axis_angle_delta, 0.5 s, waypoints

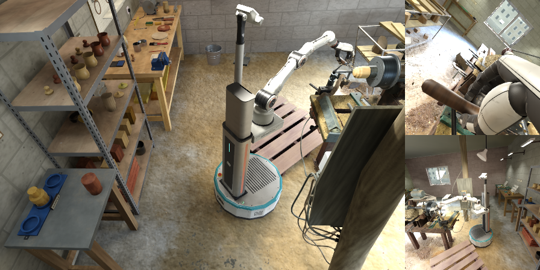R 956 37 272, 21 -21 -95, 85 -45 29, 26, tips 22 38 177, 31 86 178, 6 86 177, -18 82 173, -39 84 155. Base. Camera -969 -939 1387, 34 60 -72, 84 -53 -5

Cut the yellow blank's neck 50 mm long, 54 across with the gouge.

position: -0.1 -0.4 0.0; rotation: -0.61 0.79 -0.10 0.3; gripper: 1.1; thumb: -0.7 2.8 -0.9; index: -0.1 -1.5 -0.5; middle: 0.0 -0.8 -0.3; ring: 0.0 -0.4 -0.1
base: 0.0 0.0 0.0
